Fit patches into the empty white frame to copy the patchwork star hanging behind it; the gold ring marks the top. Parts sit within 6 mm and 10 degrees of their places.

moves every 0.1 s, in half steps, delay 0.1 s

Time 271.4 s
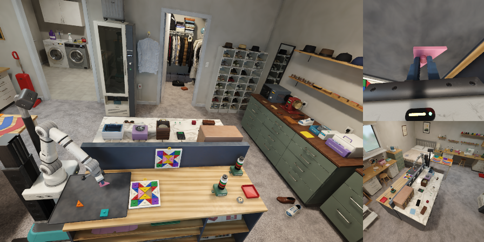C532 R384792462514598514436498577014e299682475

R618500495496540501500
R617500494498540501500
R615500494497540499500
R616500496497540499500
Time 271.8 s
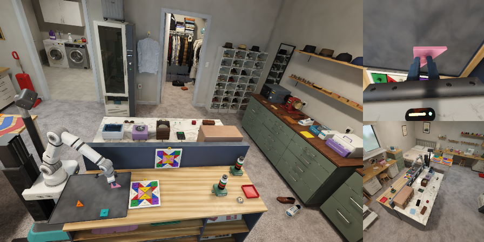C532 R408792461515599508460499592014e317688473

R616500496497540497500
R618500495497540497500
R616500496499542496500
R616500496499542496500
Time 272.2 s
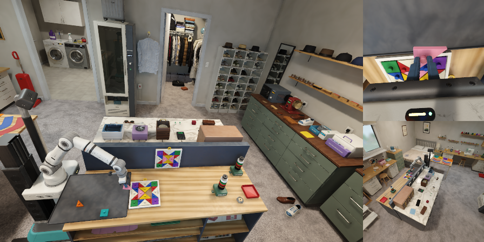C532 R431792460517599501487501599014e333698473

R616500496498542494500
R615500494498542494500
R618504495500542494500
R609510494500540494500
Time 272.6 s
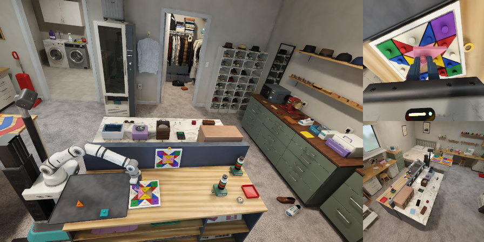C532 R454793458519598495517502599014e350714473

R592516496499540492500
R565516498498538490500
R540520498499532492500
R519516499500522494500
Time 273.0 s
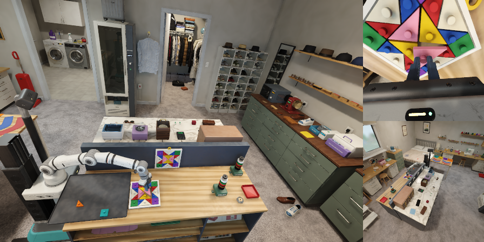C532 R471796458522597489543501590014e365736474

R506510500
hold
R500498500500500500500
hold
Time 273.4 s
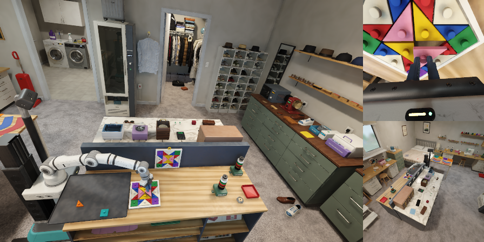C532 R472798458523597487549500587014e366739474

hold
R499508503
R499518504499500498500
R499524504
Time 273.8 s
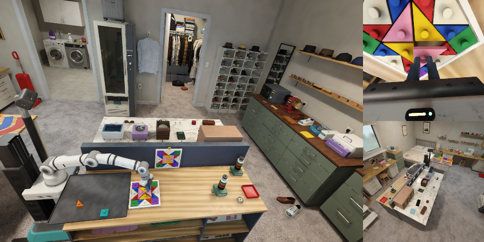C532 R472799458522597487549500587014e367740474

R501520502
R500518500
R500516500
R499512498
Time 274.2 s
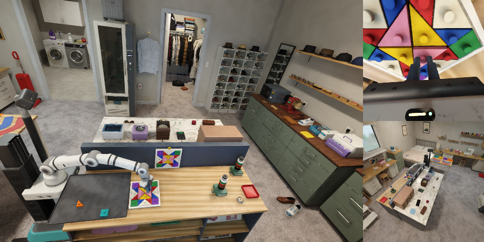C532 R473804458523596487549500587014e366739475

R499508498
hold
hold
hold
R500500500500500500512
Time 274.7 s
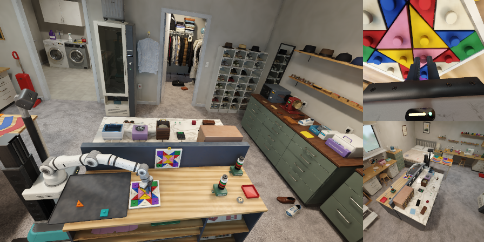C532 R473805458523596487549500587014e367740474

hold
hold
hold
R497492499
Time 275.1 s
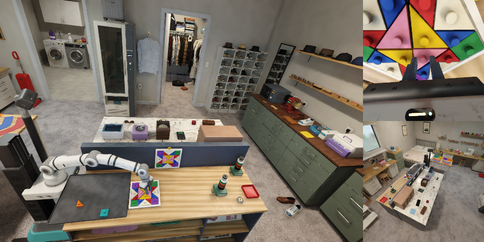C532 R473805458523596487549500587026e367740474

R497478497
R487464494499498503500
R468454495496494506500
R440458492493488509500
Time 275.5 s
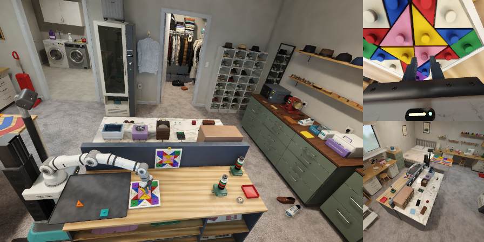C532 R472802458523596487549500587026e366738474

R409468491491482512500
R389482487490480514500
R382490486489480517500
R381496488489482517500
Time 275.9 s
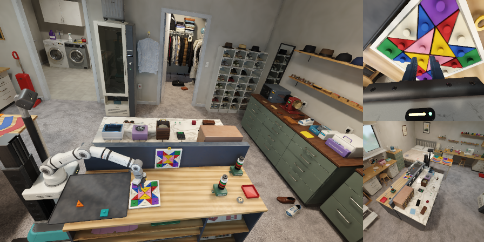C532 R456795456517597484539508592026e355719475

R383500487492482518500
R382500486492482518500
R382500486494482517500
R382500486494482517500
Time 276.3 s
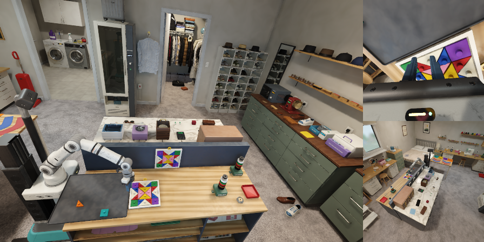C532 R432795454509597479525518595026e340704475

R383498487494482519500
R384498485494482519500
R384500487494482519500
R384500485496484518500
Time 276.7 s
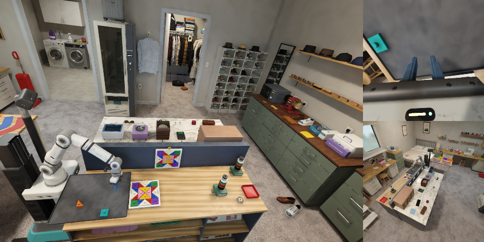C532 R408795451500597476510524596026e326693476

R383500487497486520500
R384498487497486520500
R384498487499486520500
R384498487499488520500
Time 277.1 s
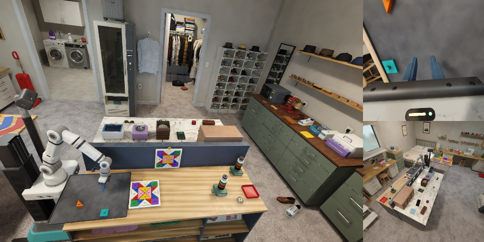C532 R384795449491596473496527596026e313686477

R382500486501490521500
R384500487501492521500
R384500487503492520500
R384498487503494520500
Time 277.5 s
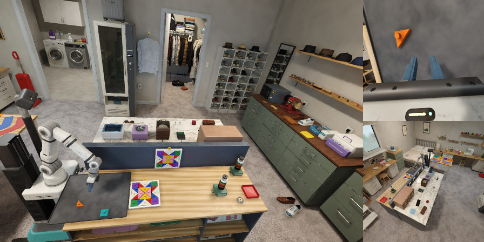C532 R361795446480594472485525596026e300682477

R384498487503498520500
R384498487506502521500
R384500487508504521500
R384502487509508520500
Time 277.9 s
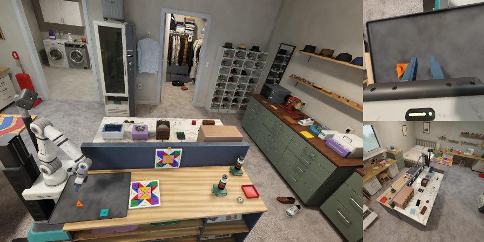C532 R337795444468591474479520596026e288680478

R384504487511512517500
R395510487511514517500
R413520489513510519500
R440526494512504517500
